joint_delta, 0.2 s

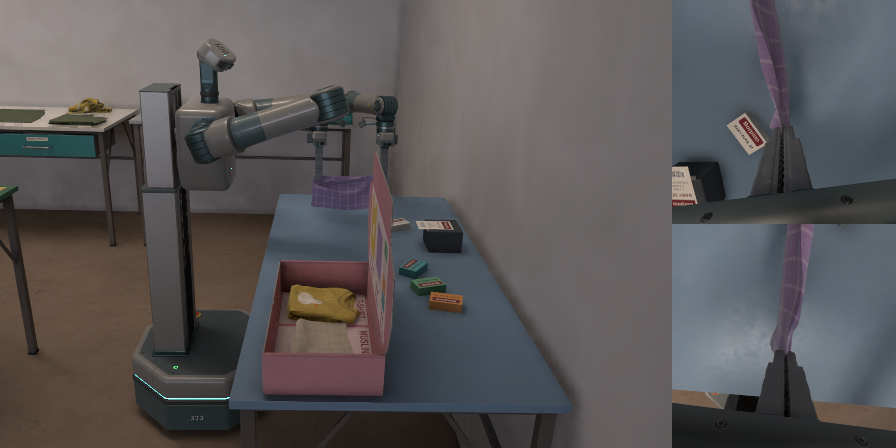R joints 112 16 -98 119 -71 87 98, 443 -31 163, 0 -14 -99, 2 -99 14, 3. L joints 99 12 -90 74 -79 87 -116, 682 -23 162, 0 -14 -99, -2 99 -14, 3. Torso joints 610. Base. Camera 405 -2135 752, 5 94 -34, 100 -4 3

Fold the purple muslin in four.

R503507499513500501506501 L500497501507498495510501 B500500500
